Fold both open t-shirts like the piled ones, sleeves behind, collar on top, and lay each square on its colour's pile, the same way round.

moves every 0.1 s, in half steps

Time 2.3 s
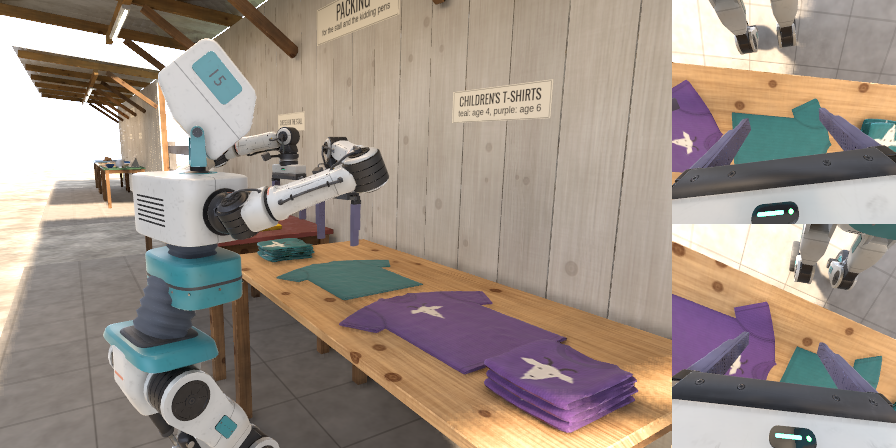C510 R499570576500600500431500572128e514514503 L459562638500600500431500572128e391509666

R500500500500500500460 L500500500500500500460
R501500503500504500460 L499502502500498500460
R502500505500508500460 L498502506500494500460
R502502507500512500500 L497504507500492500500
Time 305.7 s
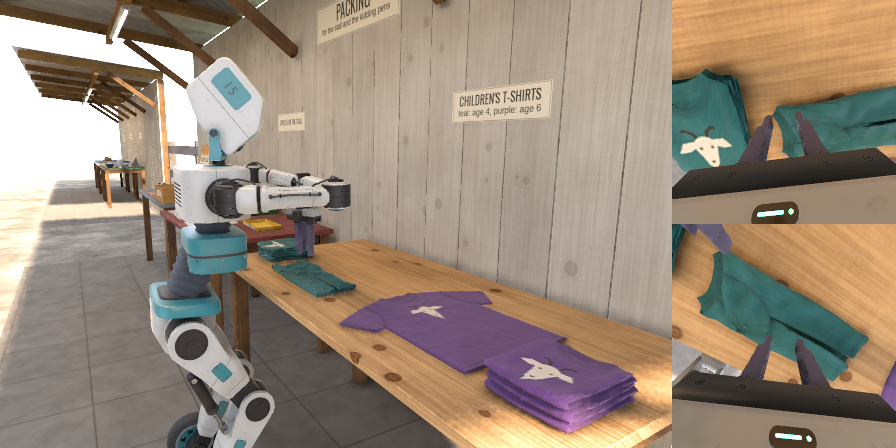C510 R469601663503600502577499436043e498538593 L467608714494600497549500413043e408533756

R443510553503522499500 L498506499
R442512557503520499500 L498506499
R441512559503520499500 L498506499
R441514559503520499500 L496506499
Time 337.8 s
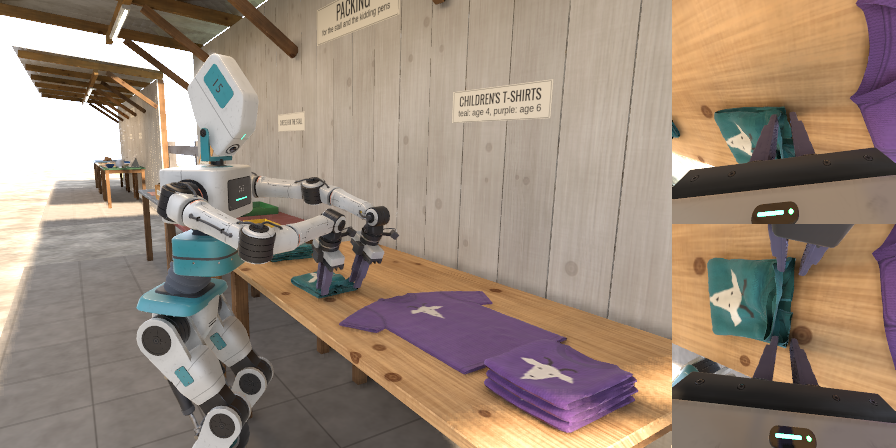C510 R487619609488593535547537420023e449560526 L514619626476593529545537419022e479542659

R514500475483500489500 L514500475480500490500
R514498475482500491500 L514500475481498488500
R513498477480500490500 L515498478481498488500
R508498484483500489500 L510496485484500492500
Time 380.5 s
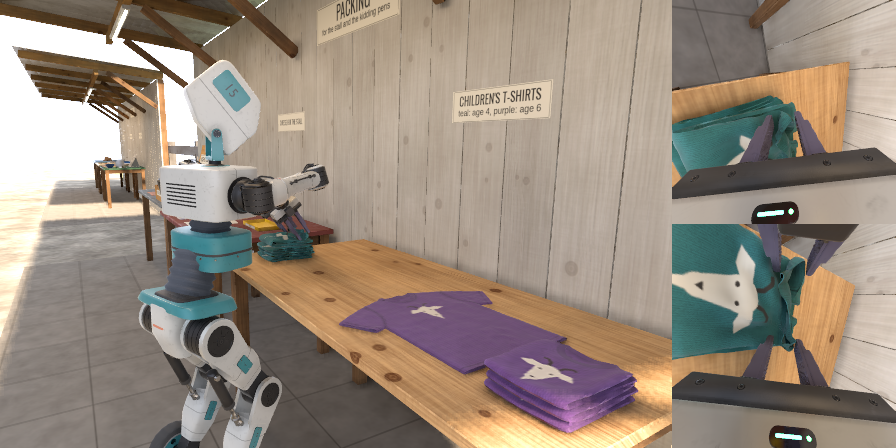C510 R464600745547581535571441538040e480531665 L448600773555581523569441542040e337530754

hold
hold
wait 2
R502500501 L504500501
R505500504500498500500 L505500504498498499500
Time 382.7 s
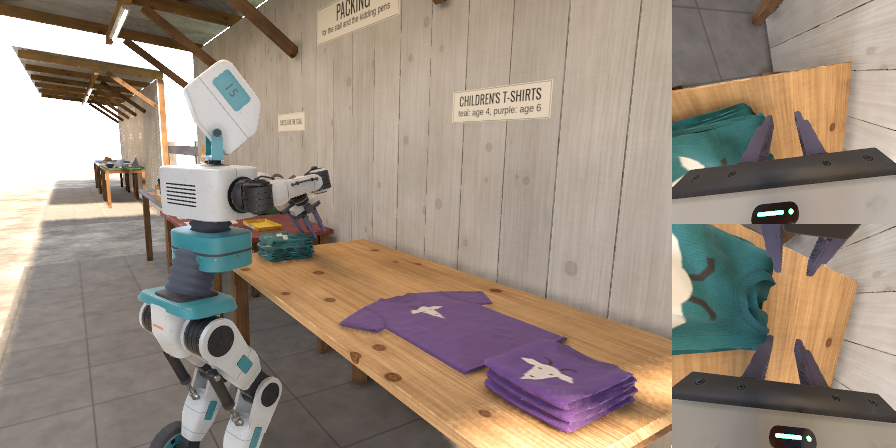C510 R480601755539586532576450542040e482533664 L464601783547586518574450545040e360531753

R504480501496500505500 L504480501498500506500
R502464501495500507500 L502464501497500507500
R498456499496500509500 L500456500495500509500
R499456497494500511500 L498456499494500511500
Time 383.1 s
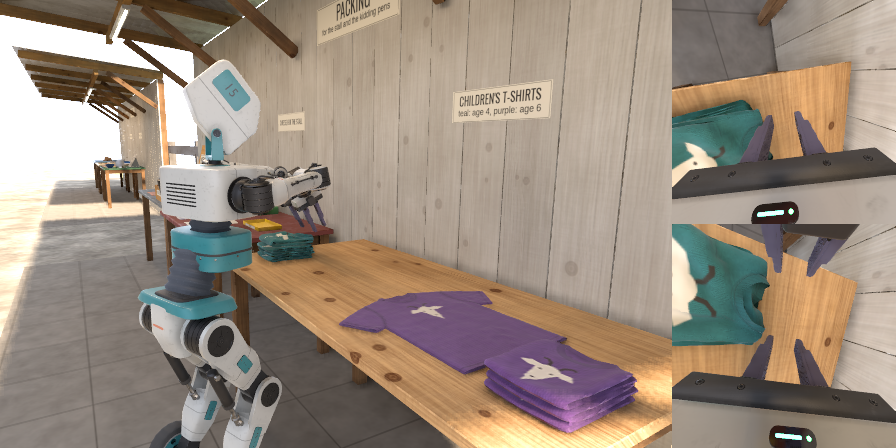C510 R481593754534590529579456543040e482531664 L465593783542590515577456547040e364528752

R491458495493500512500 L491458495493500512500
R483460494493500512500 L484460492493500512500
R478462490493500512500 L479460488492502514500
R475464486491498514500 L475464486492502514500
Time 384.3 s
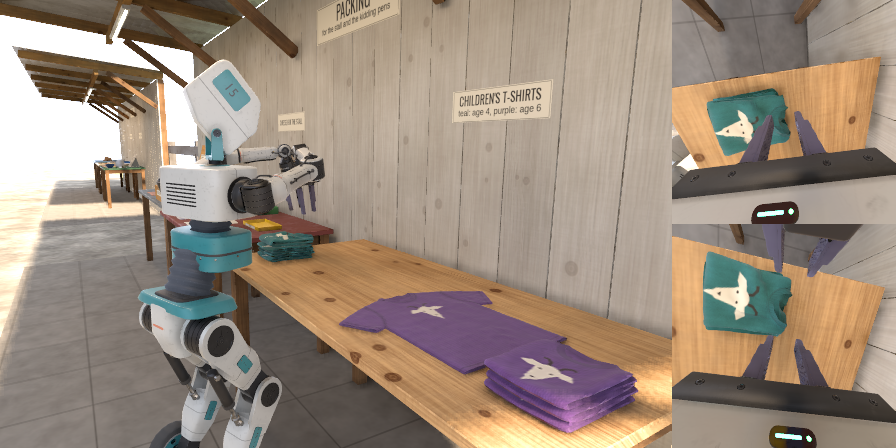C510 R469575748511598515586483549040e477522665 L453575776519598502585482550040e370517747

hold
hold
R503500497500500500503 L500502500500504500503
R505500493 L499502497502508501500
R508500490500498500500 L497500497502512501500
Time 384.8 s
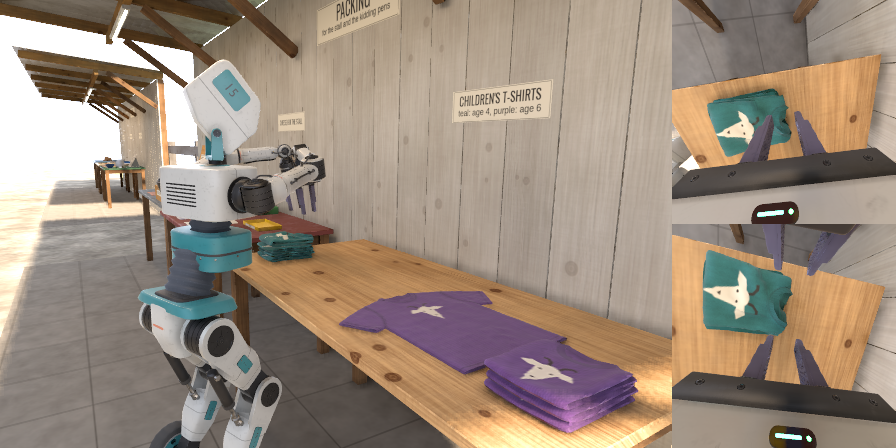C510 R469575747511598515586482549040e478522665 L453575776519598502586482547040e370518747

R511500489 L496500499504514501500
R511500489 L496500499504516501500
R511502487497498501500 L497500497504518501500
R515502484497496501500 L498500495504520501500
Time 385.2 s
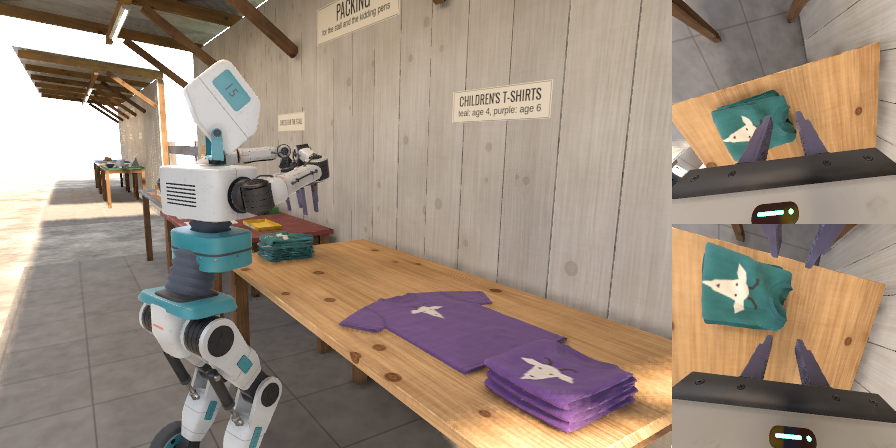C510 R472575745511598515585483550043e481523662 L452575775518598502592482536043e369518748

R517500483 L498502495504522501500
R518500481500498500500 L495502496506524502500
R518502481498496499500 L495500496506526502500
R520502480498496499500 L493500495506528502500
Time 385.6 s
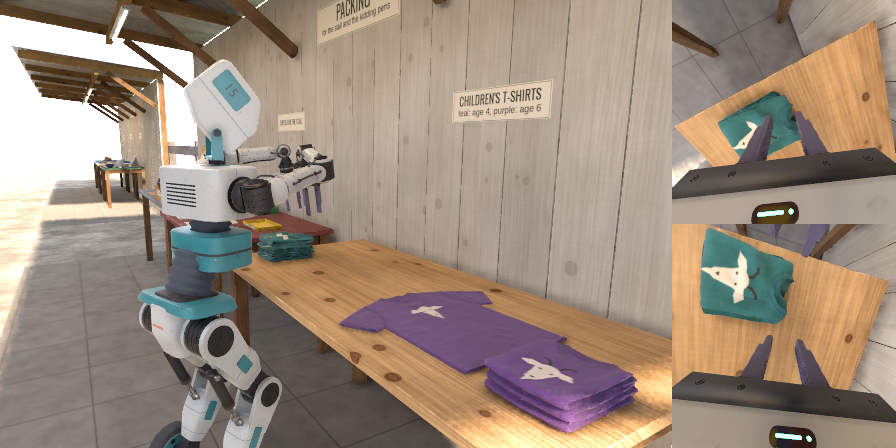C510 R476576741511598515583483552043e486523659 L451575774517598503597482517043e369518748

R522500476497496501500 L493502495506532502500
R523500474497496501500 L493502495505534504500
R524502475498496499500 L494502493507534505500
R526502476498496499500 L494502493507534503500
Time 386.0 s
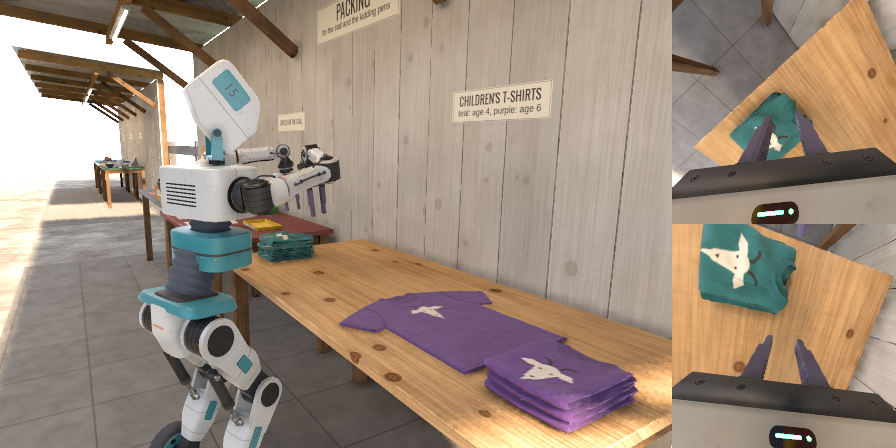C510 R481576735510599514582484555043e492523654 L450576773516599503598485491043e368518748

R525500473497496501500 L494500493506534502500
R523500474497496501500 L494500493506534502500
R524502475498494499500 L492502493505536504500
R525502473 L491502495505536504500
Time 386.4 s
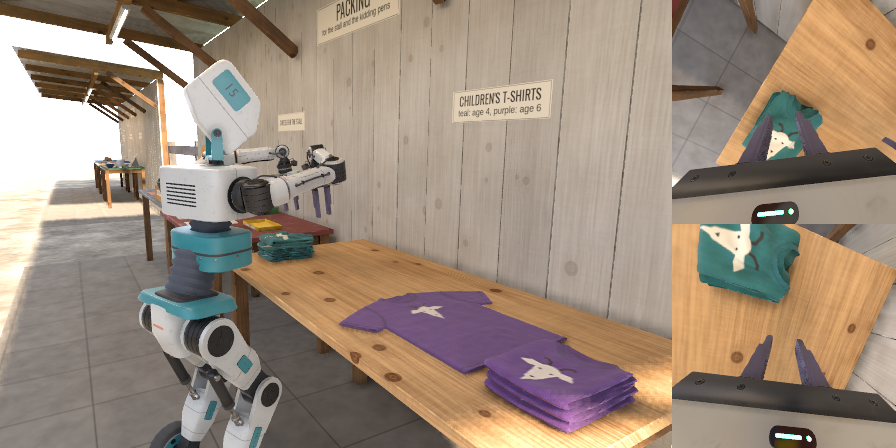C510 R486576730510599513580485559043e497524649 L448576771514599503593488464043e367518749

R525500473497496501500 L494502493506534502500
R524500475497496501500 L494500493506534502500
R524502475498496499500 L493500495505534504500
R525502473498496499500 L494502493505536504500
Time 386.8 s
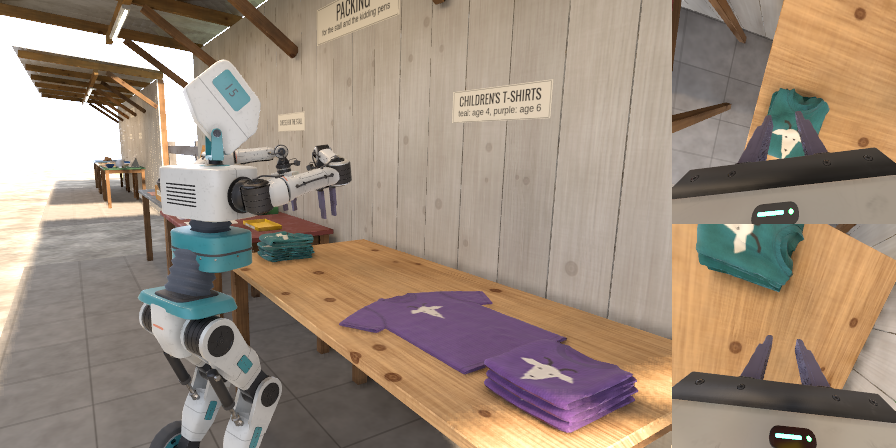C510 R492576724509599512578485561043e501524643 L446576770513599504580492440043e365518749

R525502473497496501500 L495502492506536502500
R524500475499494502500 L493502495506534502500
R524500475500494500500 L493500495505534504500e496494499
R524502475498496499500 L492500493505534504500
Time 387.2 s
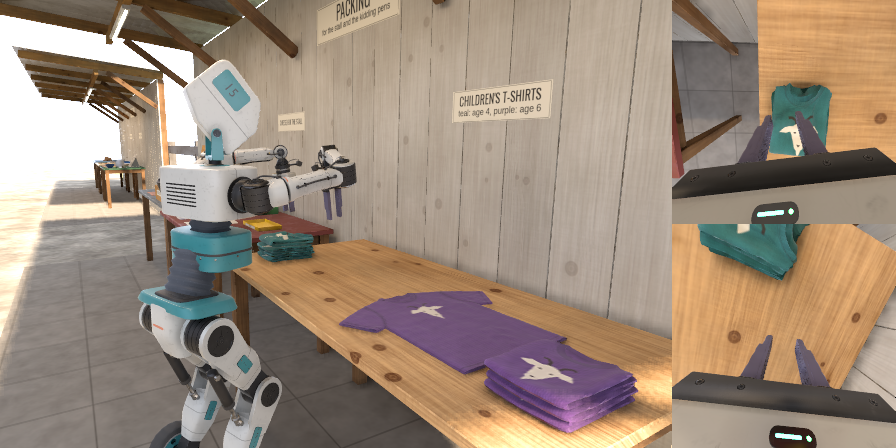C510 R498577718508599512575486564043e505525637 L445577769512599505560496420043e364518749

R524502475497496501500 L494500493505536504500
R524500475497496501500 L493502495505536504500
R525500473498496499500 L494502493505534504500
R523502472498496499500 L492502493503534503500
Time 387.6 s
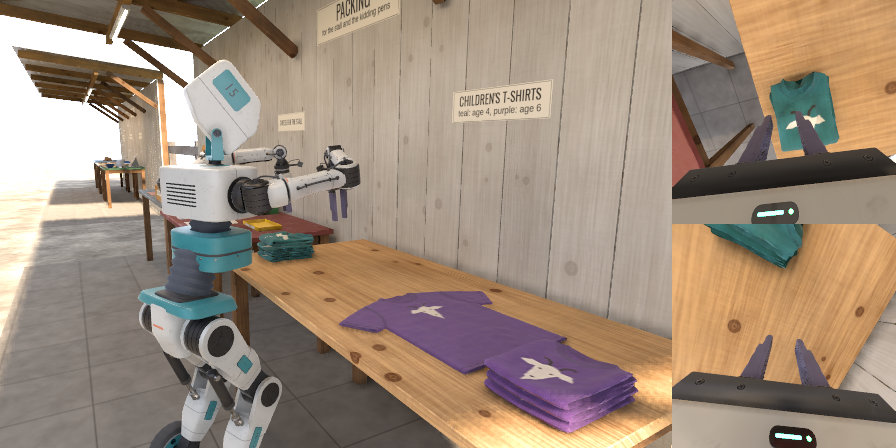C510 R503577712508599511573487567043e508526632 L444577767510599506536502407043e363518750

R525502473497496501500 L494502493503536503500
R524502475497496501500 L494502493505536504500
R524502475498496499500 L494500493505534504500
R525500473498494499500 L491500495503534503500
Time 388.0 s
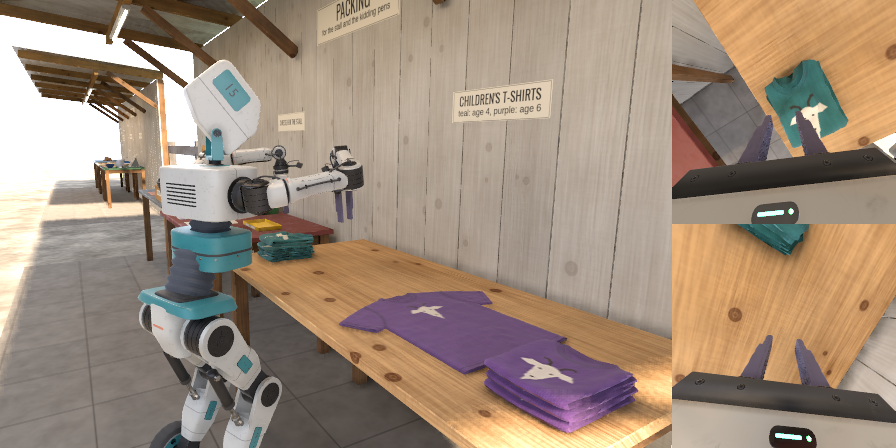C510 R509577706507599509571488569043e510526627 L442577766509599506509505401043e362519750

R525500473 L491502495503534503500
R524502475497496501500 L493502495503534503500
R524502475497496501500 L494500493505536504500
R524502475498496499500 L494500493505534504500
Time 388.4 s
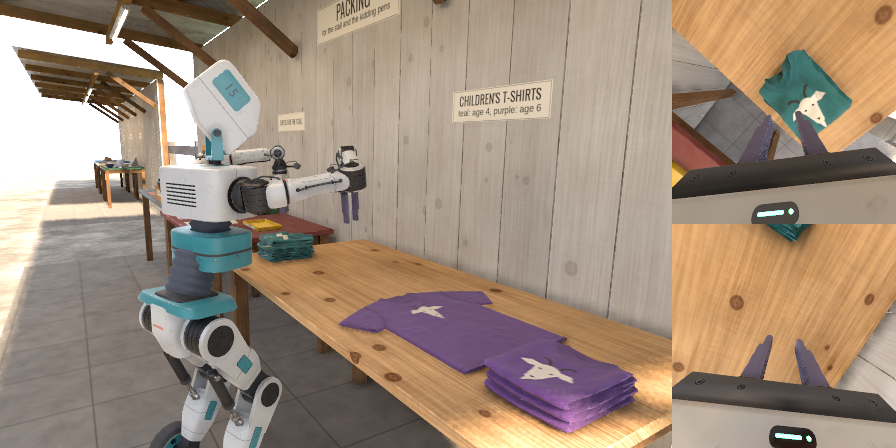C510 R514577701506599508568490572043e512527622 L440577764508599507482508402043e361519750

R522500476500496500500 L496500494503532503500
R519500477500496500500 L496502494500530504500
R519502479497496501500 L493502495500528504500
R518502481497496501500 L495500496503524503500
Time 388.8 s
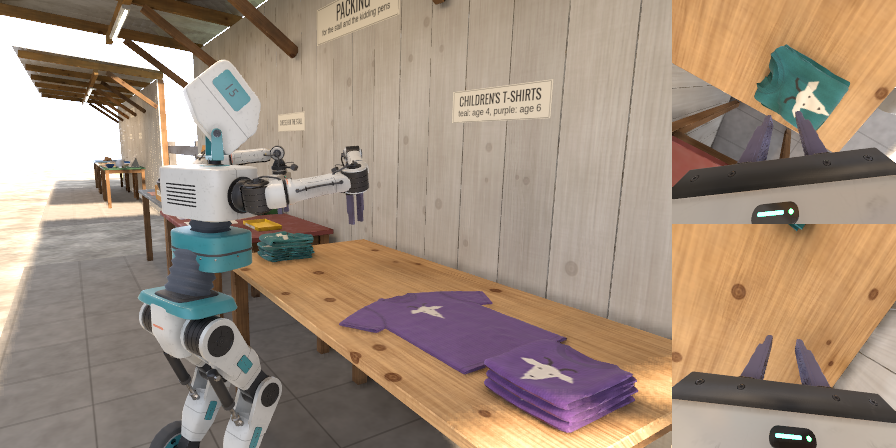C510 R519578696506600508566490574043e513528617 L439578763507600506459509409043e361520751

R517500483 L495500496503522503500
R515500484498498499500 L495500496501520503500
R514500486 L497502497501518503500
R512500490500498500500 L497502497502516501500
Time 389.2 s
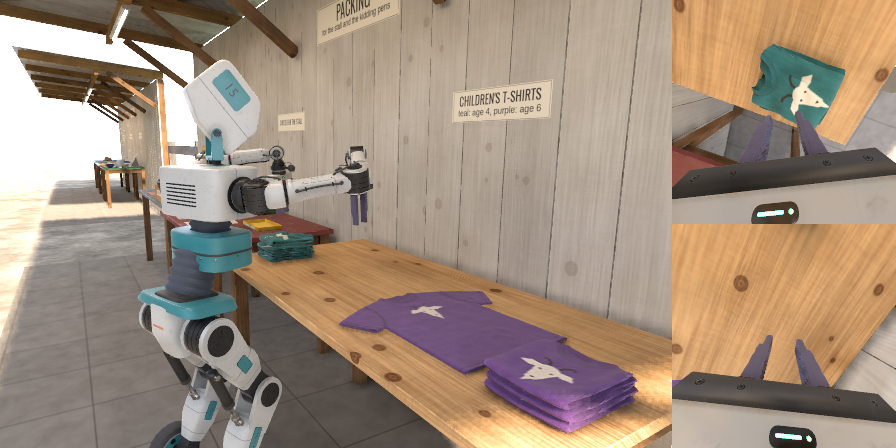C510 R522578692506600507565491576043e514528615 L438578762506600507445509417043e360520751

R510500491 L499500497502516501500
R507502492500498500500 L498500499499512502500e499494497
R507502494 L498500499499508502500
R504500495
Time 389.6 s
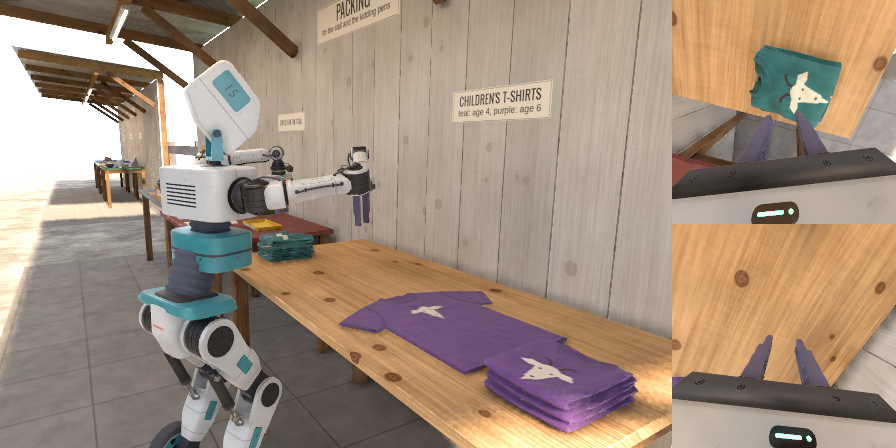C510 R524578690505600507564491577043e514529613 L438578762506600507437509423043e360519750

L499500497500502500500
hold
hold
B500500499
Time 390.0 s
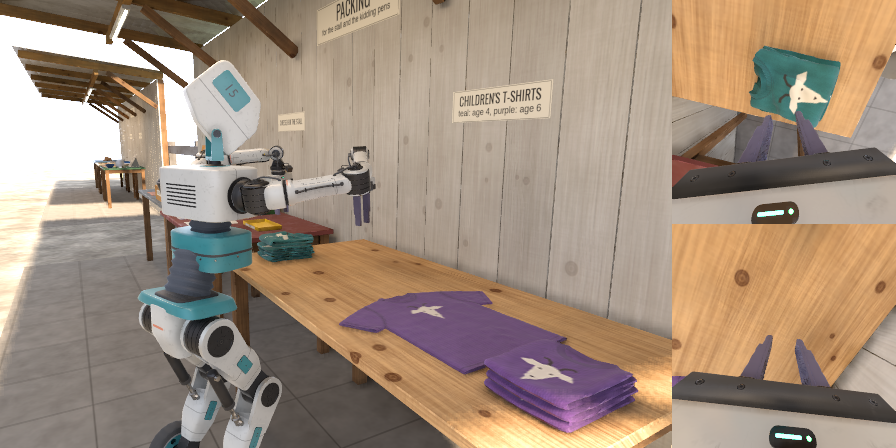C510 R525578690505600507564491577043e514529613 L438578762506600507436509423043e360519750

B499500494
B496500485
B494500475
R501500496 L503498499 B491500465
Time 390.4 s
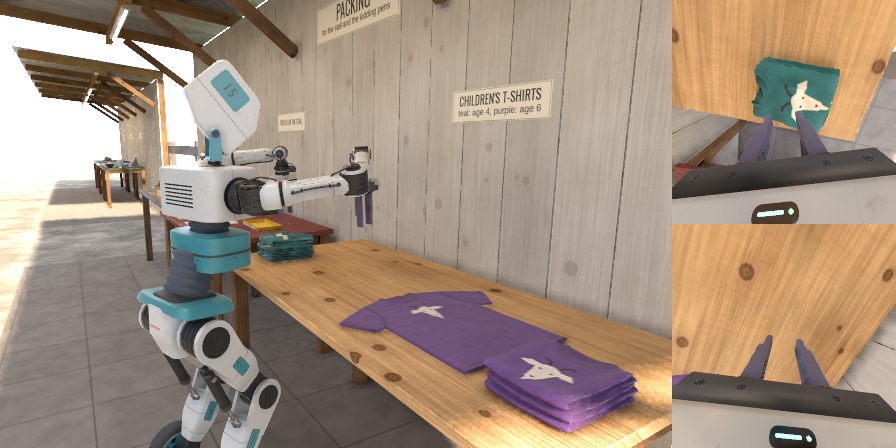C510 R527578680506600507568491573043e513529606 L444578757506600507432509427043e364519750

L503500499 B489500455
B487501446
L501500498 B486501439
B484501434
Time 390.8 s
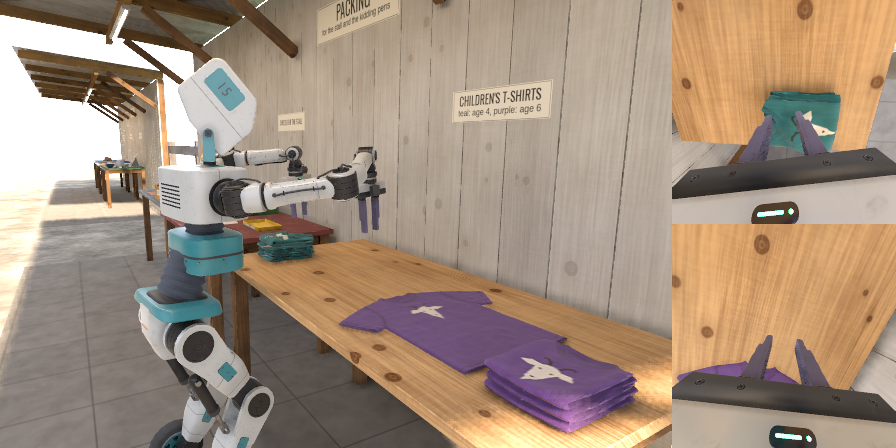C510 R529578650507600506580491560043e503529581 L462578740507600505420509440043e380519748

R501500498 B483501429
L501498498 B482501425
B482501423
B482502423
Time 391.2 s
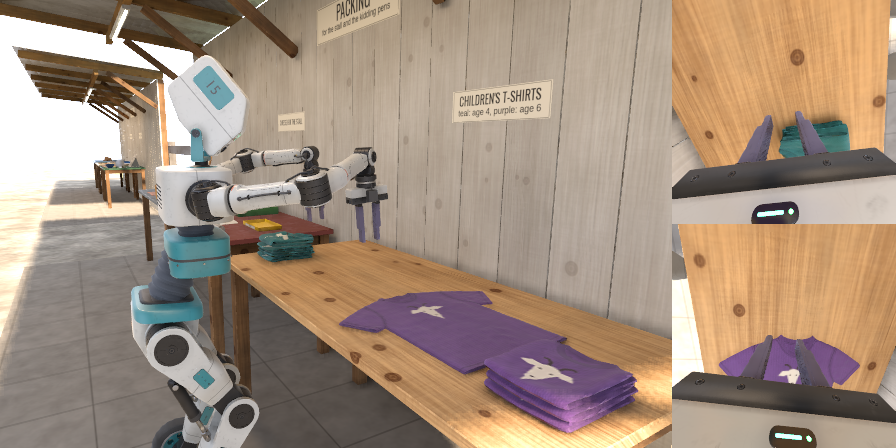C510 R525578610508600504591491539043e483529549 L480578713508600504409509460043e402519740

B482502425
B482501427
B483501431
B485501436
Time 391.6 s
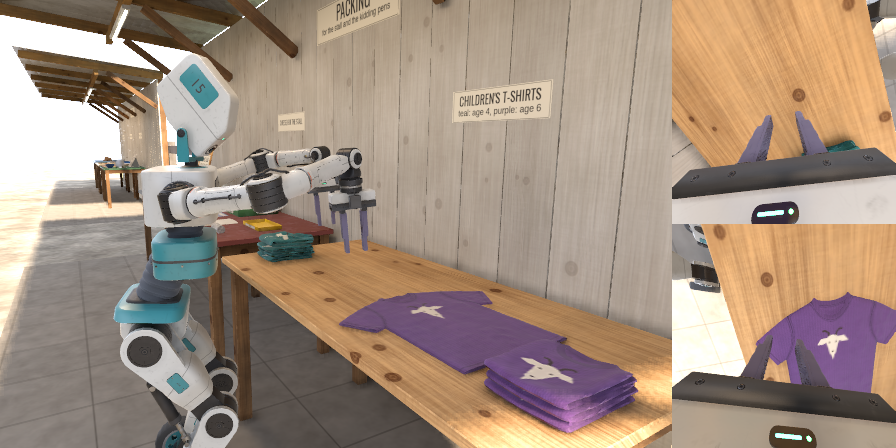C510 R511578574509600502598491518043e457529523 L490578684509600502402509482043e421519727

B487501443
B489500451
L499500502 B490500460
R499500502 B492500469
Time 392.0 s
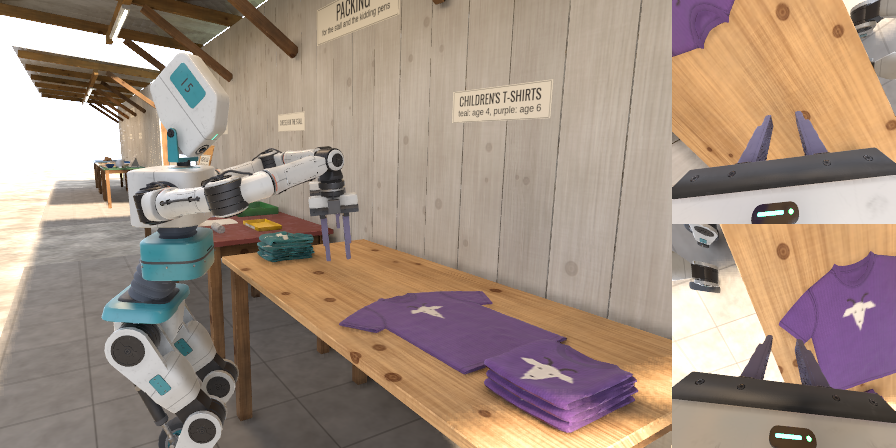C510 R498578553509600501600491504043e436529509 L494578665509600501400509496043e432519717

B495500479
R501500503 L501502503 B498500490
R503500503 L501502503 B500500495
B501500491
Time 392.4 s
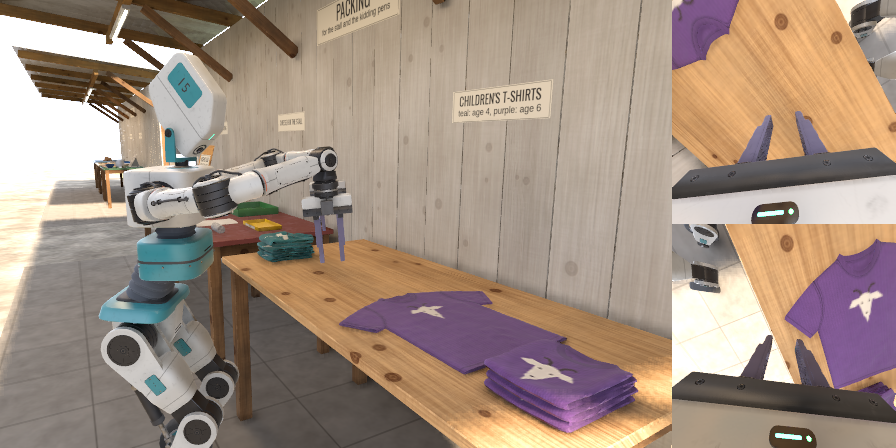C510 R495578549509600500600491501043e430529507 L495578661509600500400509499043e435519714

B502500482
B502500472
R500502496 L501500498 B503500463
B503500456
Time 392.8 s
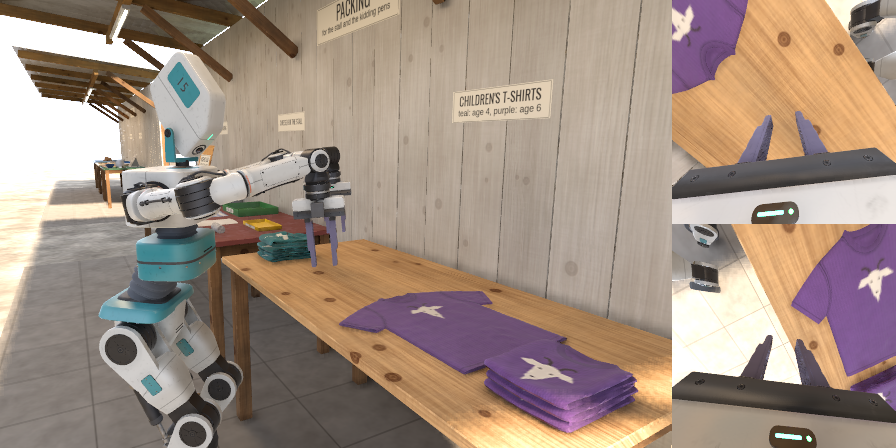C510 R489578536509600499599491491043e422529501 L499578648509600499401509509043e444519707

L501500498 B504500449
B505500442
B505500435
R499500497 B506500430
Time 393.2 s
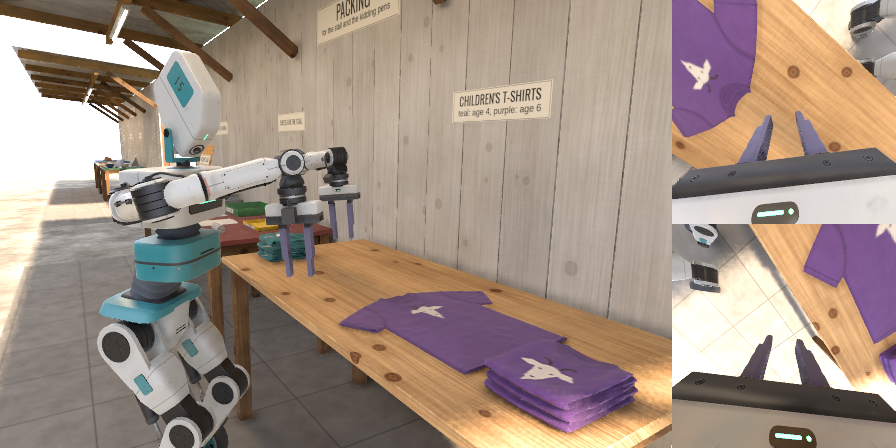C510 R474578512509600498596491473043e402529491 L505578620509600498404509527043e461519690

L499500497 B506499427
B506499424
B506499422
B507500421
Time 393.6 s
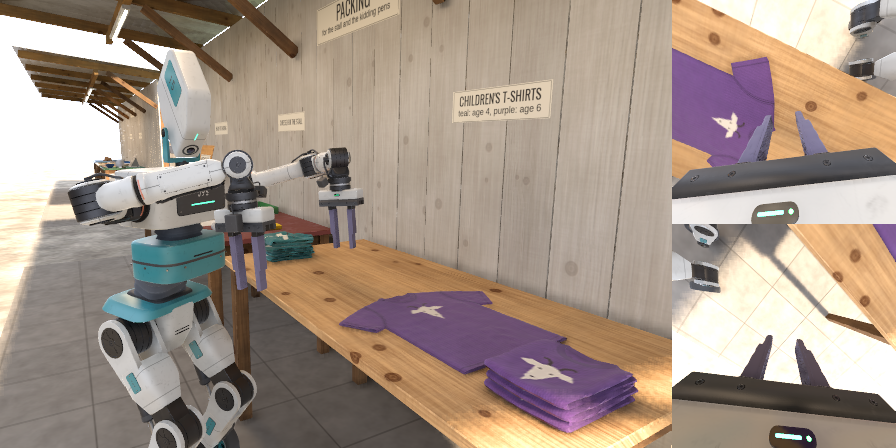C510 R448578487508600496586491451043e374529484 L504578585508600496413509549043e478519663

B507500422
B506500423
B506499425
B506499429
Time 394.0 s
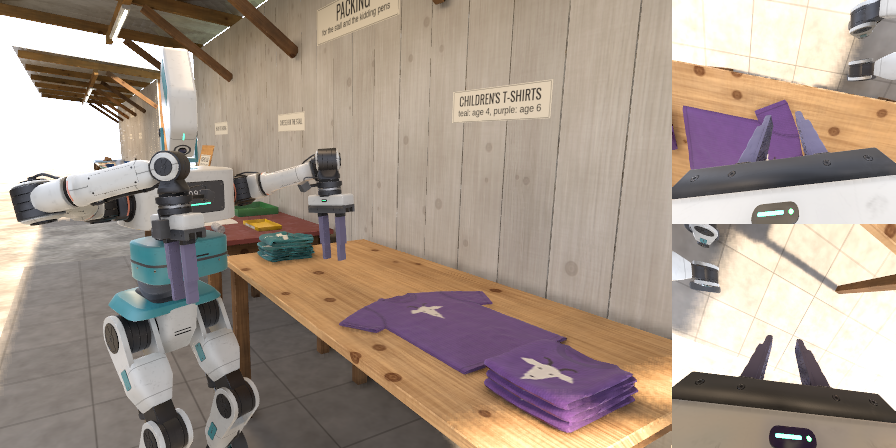C510 R418578469507600494572491431043e345529484 L495578551507600494428509568043e489519633

B505500433
B505500439
R501498503 L501498503 B505500445
B504500452
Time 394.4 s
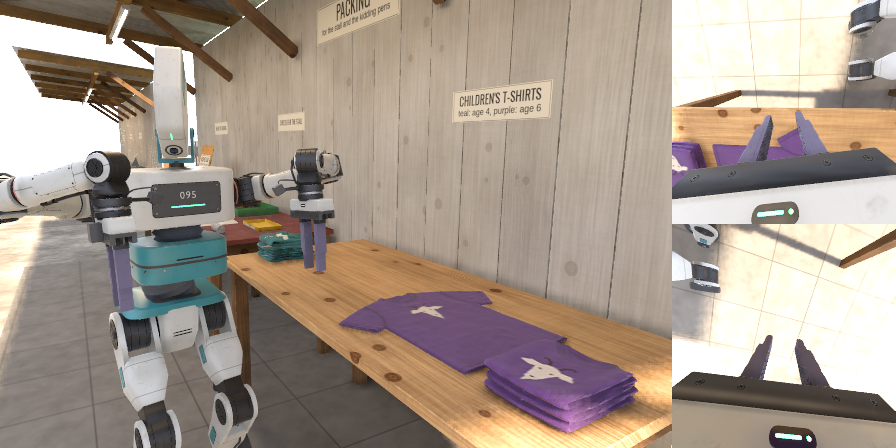C510 R392578461506600493558491419043e322529489 L483578527505600493441509581043e492519608

B503500459
B503500468
R502500501 B502500477
L502502501 B501500486
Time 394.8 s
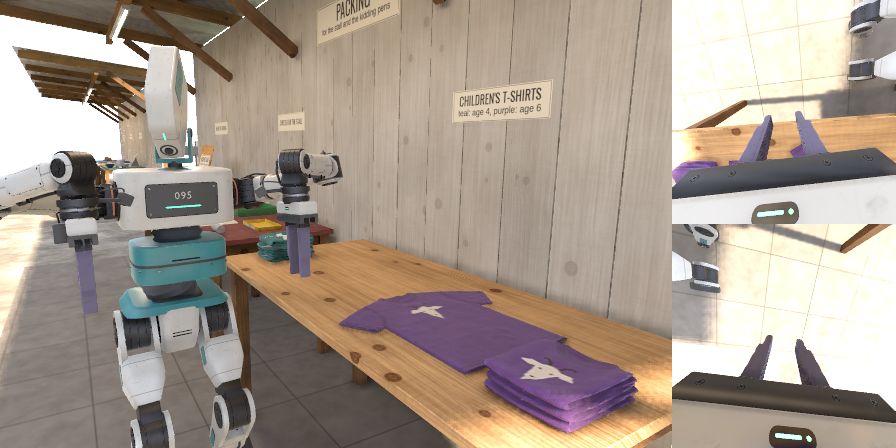C510 R379578458505600493551491414043e310529493 L476578516505600492449509586043e491519594

R502500501 L503500503 B501500494
B505500499
B512500501
B521500500
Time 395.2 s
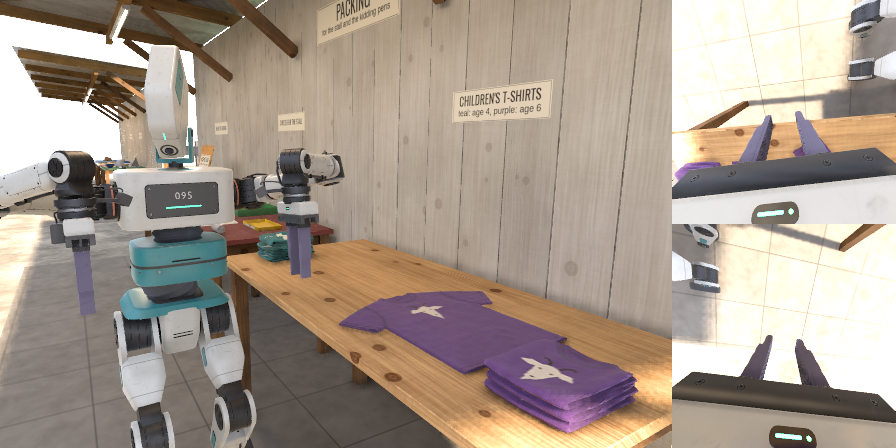C510 R381578455505600492550491414043e310529492 L477578513505600492449509586043e493519591

B530500500
B538500500
B545500500
B552500500
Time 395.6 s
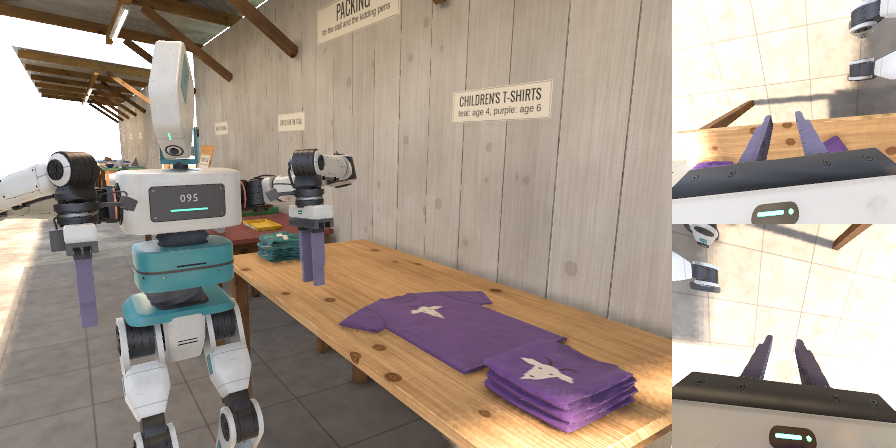C510 R390578440505600492550491414043e319529478 L487578497505600492449509586043e501519577

B557500500
B561500500
B564500500
B566500501
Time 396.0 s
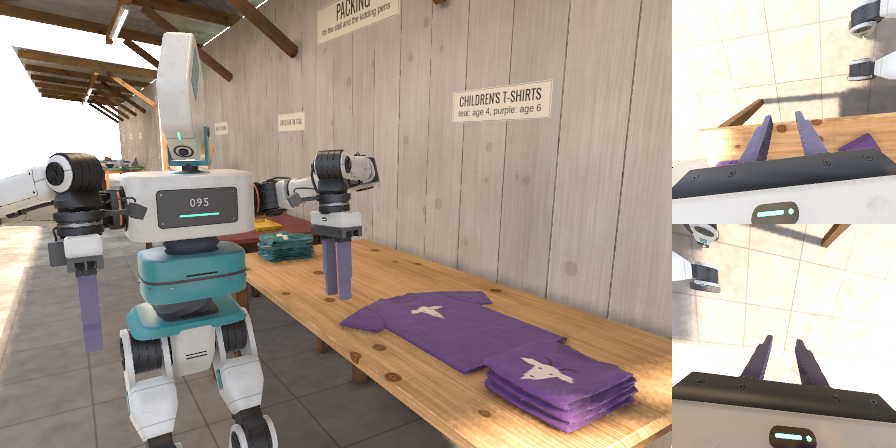C510 R404578416505600492550491414043e332529454 L501578473505600492449509586043e515519554

B568500501
B568500500
B566500500
R500500500 B564500500
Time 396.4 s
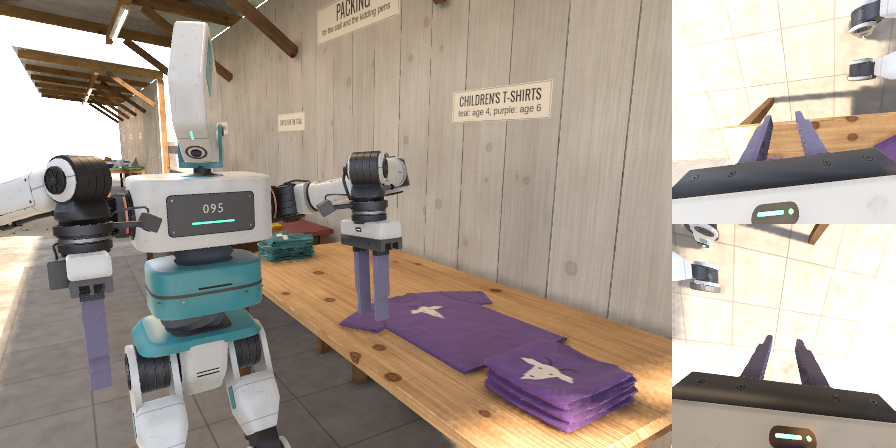C510 R420578390505600493551491414043e348529428 L516578447505600492449509586043e530519528

B560500500
B556500500
B550500500
B544500500
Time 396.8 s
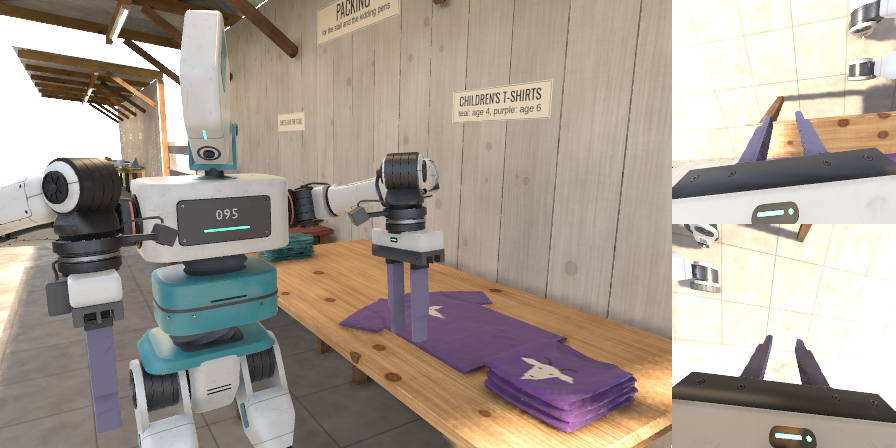C510 R432578369505600493551491414043e361529406 L529578426505600492449509586043e543519506

B537500500
B529500500
B520500500
B512500501
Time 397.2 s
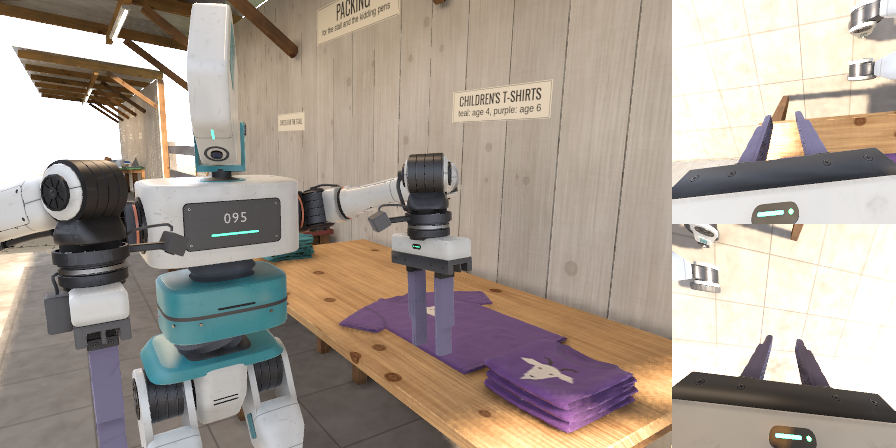C510 R438578358505600493551491414043e368529395 L535578416505600492449509586043e550519494

hold
hold
hold
hold
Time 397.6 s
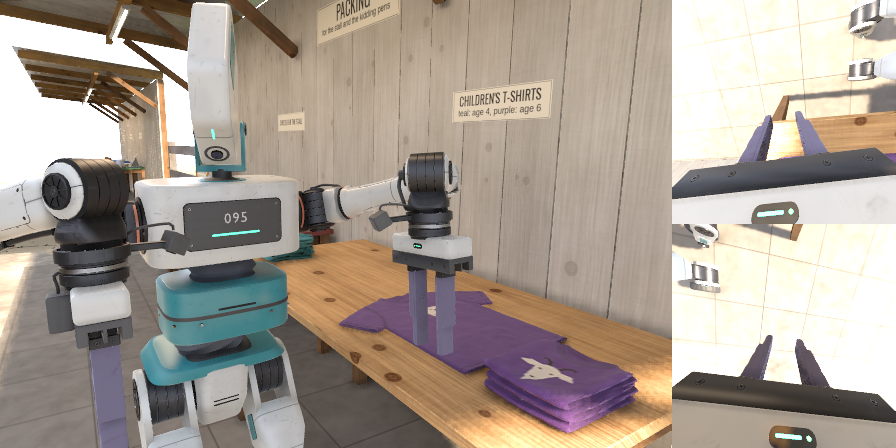C510 R438578358505600493551491414043e369529394 L535578416505600492449509586043e551519493

hold
B500500501
B501500504
B502500511
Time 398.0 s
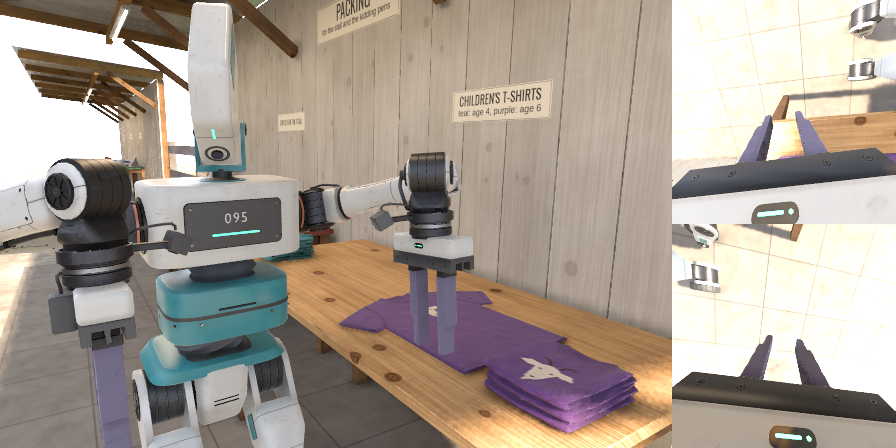C510 R440578358505600493552491415043e369529393 L536578417505600492448509585043e551519494

B503500518
B504500524
R502500501 B505500531
L502500501 B506500537
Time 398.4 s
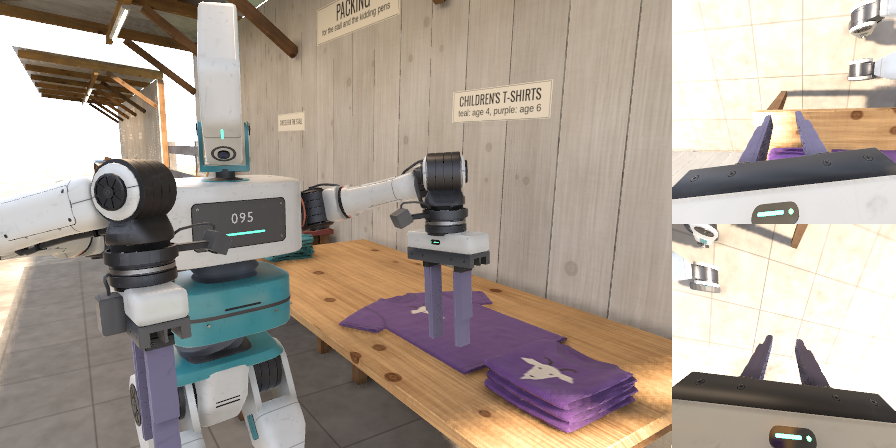C510 R454578358506600493559491419043e379529388 L545578425505600493441509580043e553519502

R502500501 B507500543
R502500501 B508501549
L499500502 B508501554
B509501559
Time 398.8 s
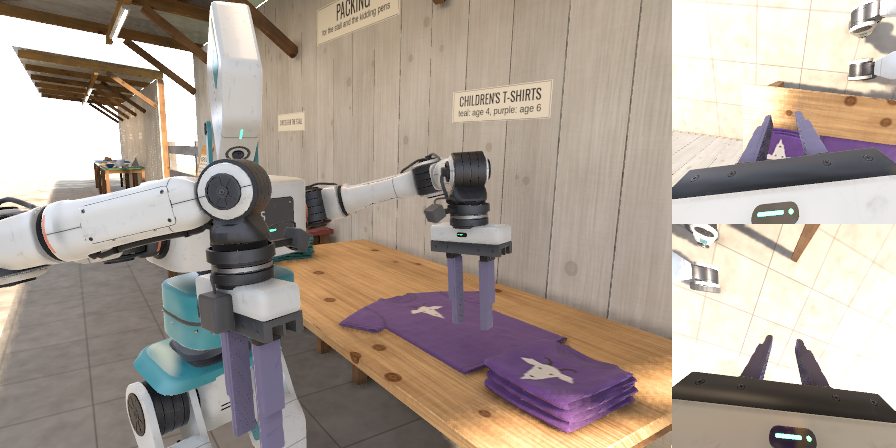C510 R480578361507600494570491430043e400529379 L559578442506600494429509570043e555519518

B510500563
B511500567
R502500501 B511501571
B512501575
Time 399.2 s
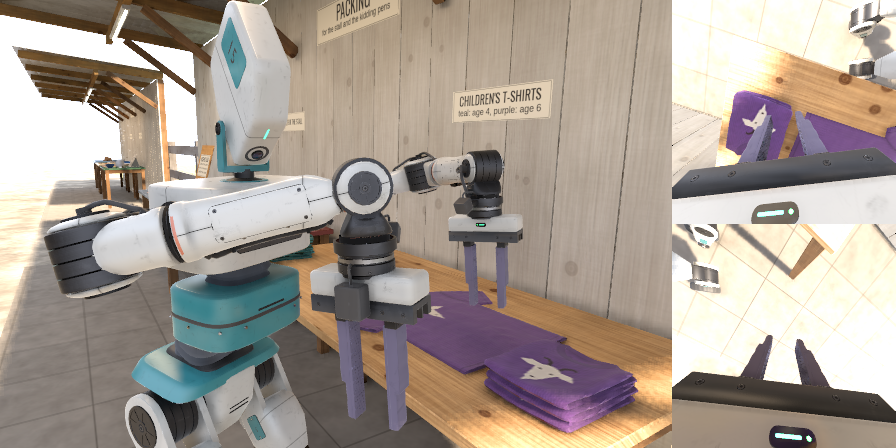C510 R514578372508600496584491446043e431529373 L574578467508600495416509553043e553519540

L501500503 B512501577
B512501579
B513501580
B513501582
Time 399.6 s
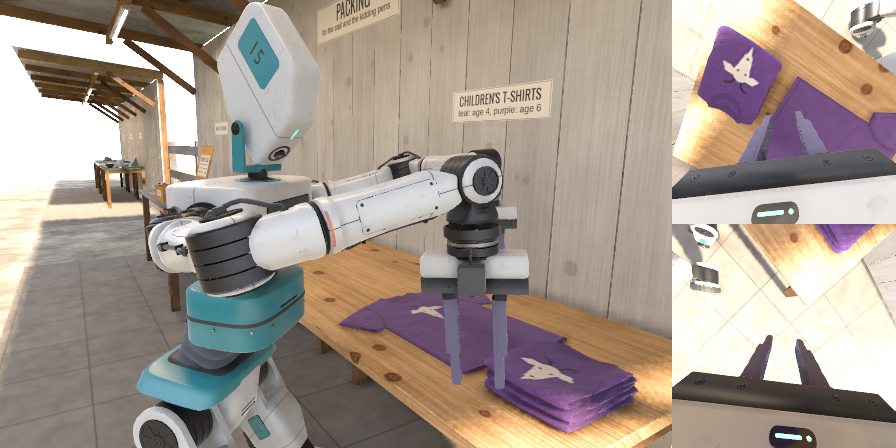C510 R549578393508600498595491469043e469529373 L584578500509600497405509531043e546519566

B513501582
B513501582
B513501581
B512501580
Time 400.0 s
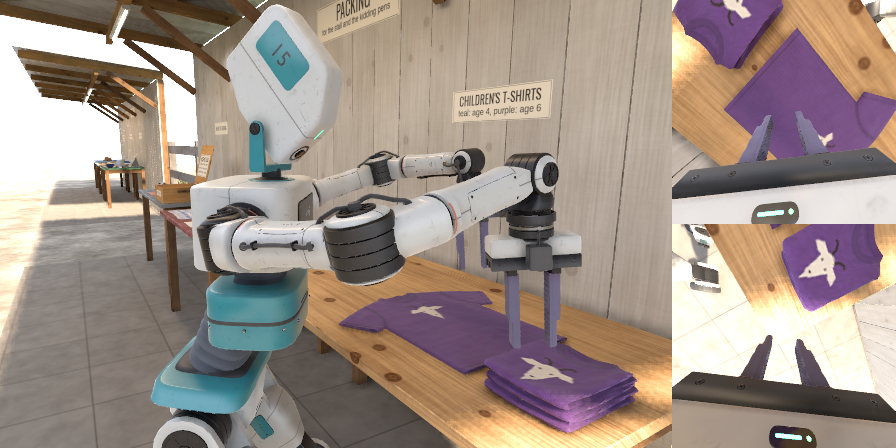C510 R578578423509600500599491494043e506529384 L585578536509600499401509506043e531519590

B512501578
B512501575
B512500573
B511500570
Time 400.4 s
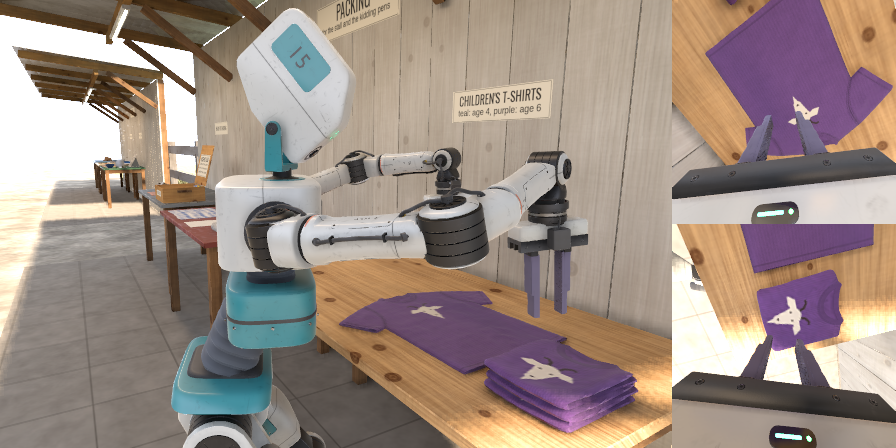C510 R598578456508600502598491517043e537529401 L578578567509600501402509483043e513519607

B510501566
B510501561
L500500500 B509500556
R501500498 B508500551
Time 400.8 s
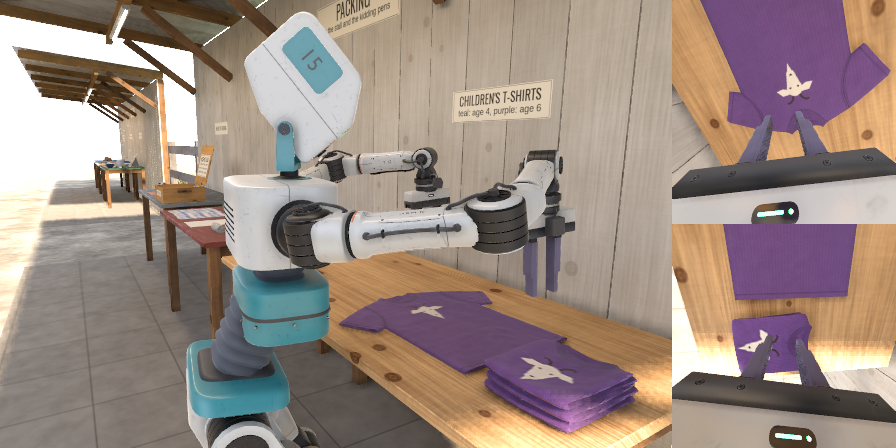C510 R608578486508600503593491535043e559529421 L568578591509600503407509465043e496519619

L501500498 B507501546
B506501540
R500500500 B506500534
B505500528
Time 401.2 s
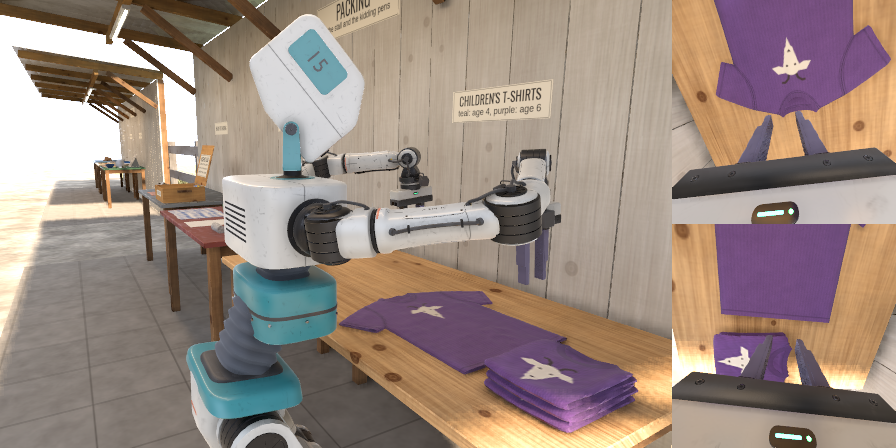C510 R611578505508600504588491546043e571529436 L559578604508600504412509454043e483519624

R501500496 L501500498 B503500521
B502500514
R499500497 L501498498 B501500508
hold
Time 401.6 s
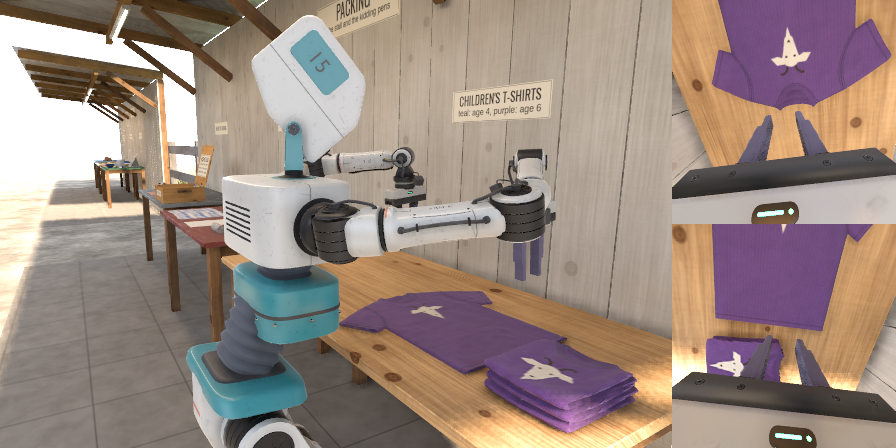C510 R611578511508600505587491549043e575529442 L556578609508600504414509451043e478519625

hold
hold
hold
R507508505 L507508503
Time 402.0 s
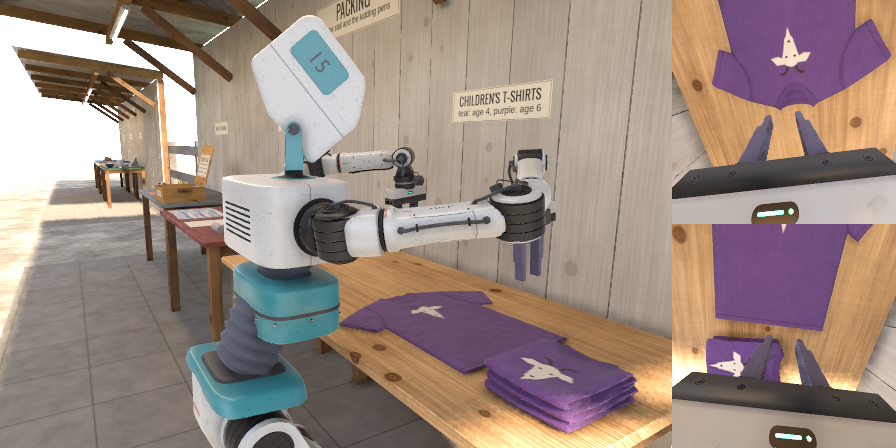C510 R612578511508600505587491549043e575529442 L556578608508600505413509451043e478519625

R514516508499500502500 L514516508499500502500
R521526512 L521526512499500504500
R528532515497500503500 L528532515
R532540517497500503500 L532540517499500504500
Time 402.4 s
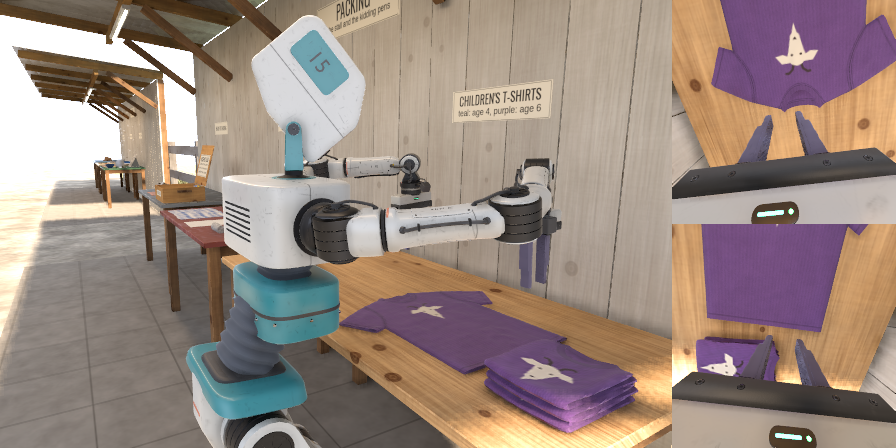C510 R617584514505600503587494549043e576531447 L561584611506600503413507451043e483522623

R533546521499500504500 L534548517499500504500
R532550518 L532552517497500501500
R528552515497500501500 L530552516497500501500
R525552514497500501500 L525552514499500502500
